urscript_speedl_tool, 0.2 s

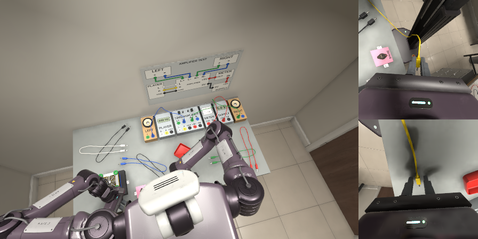R 98 1253 233, 32 93 18, -50 0 87, 27. L -253 1108 60, 51 78 -38, -19 -32 -93, 11. Base. Camera 2067, 0 89 45, 100 0 0

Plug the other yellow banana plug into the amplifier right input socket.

speedl(in_tool([0.000, 0.000, 0.000, -0.01, 0.02, 0.00]), a=5) # right
rq_move(255) # right
speedl(in_tool([0.000, 0.000, 0.000, 0.00, 0.00, 0.00]), a=5) # left
rq_move(255) # left
set_base([0.000, 0.000, 0.00])
